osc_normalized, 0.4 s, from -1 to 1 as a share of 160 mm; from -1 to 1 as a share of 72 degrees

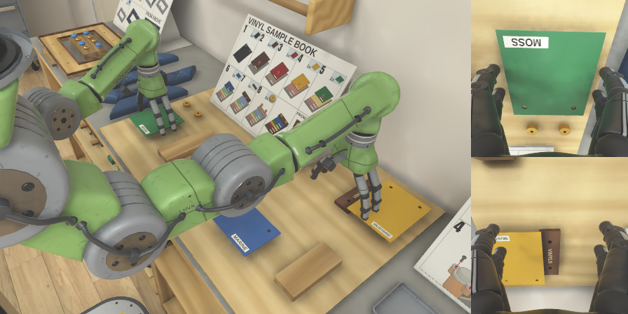R 653 -213 864, 2 0 -100, -1 100 0, 126, tips 18 -74 147, 18 74 146, -18 74 147, -18 -74 147. L 461 344 817, 1 0 -100, 0 100 0, 126, tips 18 74 147, 18 -74 147, -18 -74 147, -18 73 147. Base. Camera 120 -510 1447, 45 60 -66, 81 -59 2

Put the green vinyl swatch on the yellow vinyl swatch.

[0.239, -0.386, -0.033, 0.003, -0.011, 0.001, -1.00, 0.000, 0.000, 0.000, 0.000, 0.000, 0.000, 0.000, 0.000, 0.000, 0.000, 0.000, 0.000, 0.001, -0.002, 0.001, 0.000, 0.000, 0.000, -1.00, 0.000, 0.000, 0.000, 0.000, 0.000, 0.000, 0.000, 0.000, 0.000, 0.000, 0.000, 0.000, 0.000, 0.000, 0.000]
